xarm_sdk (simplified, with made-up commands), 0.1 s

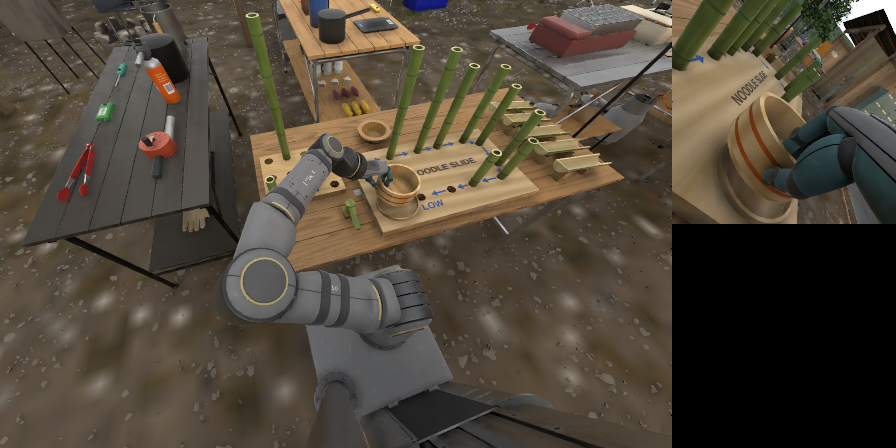R 376 -103 106, -1 -26 -96, -7 -96 26, 0, tips 13 33 104, 18 45 105, 3 46 106. Base. Head -17 59. Camera 4 139 593, 50 -15 -85, -29 -96 0
arm.set_servo_cartesian([375.9, -103.3, 106.3, 164.7, -0.3, -4.3])
arm.set_gripper_position(3)
arm.move_thumb(12.8, 32.6, 104.2)
arm.move_index(18.1, 45.1, 105.3)
arm.move_middle(3.0, 45.7, 105.7)
base.move(0.0, 0.0, 0.0)
head.move(-17.1, 58.8)

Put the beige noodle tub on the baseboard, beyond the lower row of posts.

arm.set_servo_cartesian([360.9, -110.8, 90.2, 164.3, 0.2, -12.3])
arm.set_gripper_position(0)
arm.move_thumb(14.7, 45.3, 99.1)
arm.move_index(16.7, 36.9, 102.3)
arm.move_middle(3.5, 39.8, 102.8)
base.move(0.0, -0.1, 0.0)
head.move(-17.0, 58.8)
